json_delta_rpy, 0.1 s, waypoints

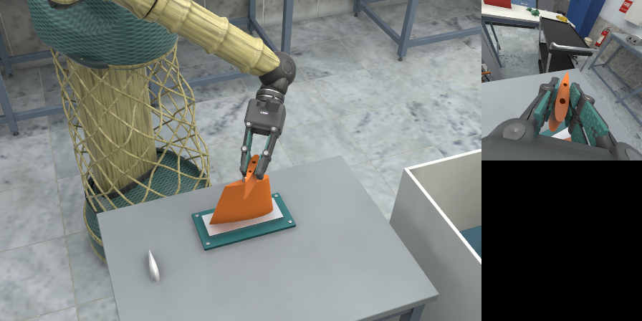R 839 -317 254, 36 -76 -54, -90 -44 1, 21. Camera 1422 -1007 1104, -49 55 -68, 74 67 0

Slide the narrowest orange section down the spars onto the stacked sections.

{"arm": {"position": {"x": -16.5, "y": 18.9, "z": 0.0}, "rotation": {"roll": 0.1, "pitch": 0.0, "yaw": -18.2}, "grip": 0.00}}
